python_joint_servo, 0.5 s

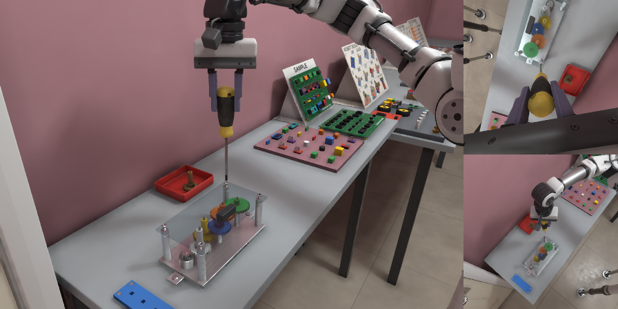R joints 12 111 -74 104 -64 98 134, 553 322 1059, -2 1 -100, 59 81 -1, 33. Torso joints 589. Base. Camera 12 692 1275, 73 -52 -44, -58 -82 1
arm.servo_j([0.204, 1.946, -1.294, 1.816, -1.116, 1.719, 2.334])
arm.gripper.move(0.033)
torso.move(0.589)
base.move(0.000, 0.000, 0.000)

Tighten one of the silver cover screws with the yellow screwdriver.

arm.servo_j([0.154, 1.860, -1.244, 1.798, -1.183, 1.824, 1.172])
arm.gripper.move(0.024)
torso.move(0.591)
